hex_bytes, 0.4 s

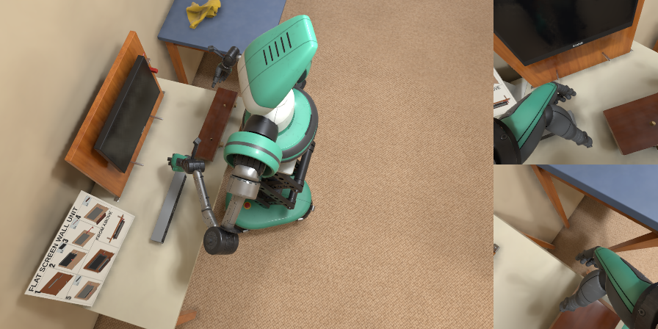R -195 1508 1047, -47 70 -54, 0 61 79, 94, tips 15 -7 124, 21 102 125, 4 101 125, -13 102 121, -28 101 104. L -302 1429 576, 11 93 34, 97 -3 -23, 94, tips 15 8 124, 21 -102 125, 4 -101 125, -13 -102 122, -27 -98 106. Base. Camera 2302, -2 93 36, 100 2 0

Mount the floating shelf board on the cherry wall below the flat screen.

6AB6DC71579889F71C0548008008008008008008008008008008008008008008008CA90293D8AAA2A3BB05C800800800800800800800800800800800800800800800800800800
